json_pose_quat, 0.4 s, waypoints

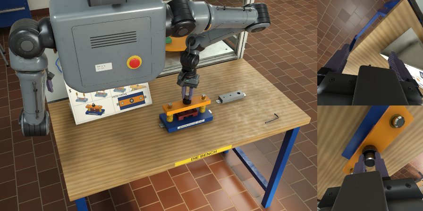R 219 -374 156, -1 0 -100, -59 -81 0, 24. L 379 300 195, 0 0 -100, 63 -77 0, 94. Base. Camera -938 119 1144, 73 -22 -64, -29 -96 0
{"right": {"position": [0.219, -0.374, 0.156], "rotation": [0.000, 0.951, -0.310, -0.004], "gripper": 0.024}, "left": {"position": [0.379, 0.300, 0.195], "rotation": [0.001, 0.942, 0.337, -0.002], "gripper": 0.094}, "base": [0.000, 0.000, 0.000]}

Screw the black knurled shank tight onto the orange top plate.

{"right": {"position": [0.220, -0.375, 0.156], "rotation": [0.004, 0.952, -0.306, 0.002], "gripper": 0.039}, "left": {"position": [0.380, 0.300, 0.196]}}
